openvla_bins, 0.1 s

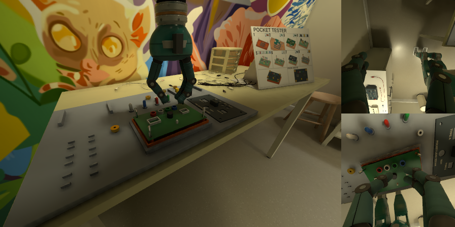R 3 -43 308, 1 86 52, 95 -17 26, 22, tips 0 -20 145, 12 19 147, -12 19 147. L -557 -80 -219, 0 86 51, 86 -27 44, 126, tips 0 75 145, 12 -74 147, -12 -74 147. Base. Head -31 31. Camera 205, 0 -86 -51

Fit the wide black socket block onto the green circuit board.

132 120 138 129 154 143 45 128 128 128 128 128 128 128 128 128 128 128 128 128 128 128 255 128 128 128 128 128 128 128 128 128 128 128 128 128 128
